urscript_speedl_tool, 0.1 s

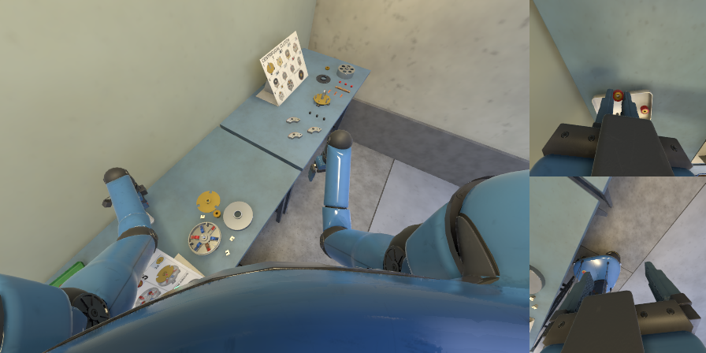R 246 716 424, 0 100 0, 99 0 17, 94. L -554 835 343, -8 100 -5, 57 0 -82, 18. Base. Camera 895, 0 86 51, 100 0 0

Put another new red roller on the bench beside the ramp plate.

speedl(in_tool([0.000, 0.000, 0.000, 0.00, 0.00, 0.00]), a=5) # right
rq_move(0) # right
speedl(in_tool([0.201, 0.004, -0.029, 0.20, -0.94, 0.89]), a=5) # left
rq_move(231) # left
set_base([0.000, 0.000, 0.00])
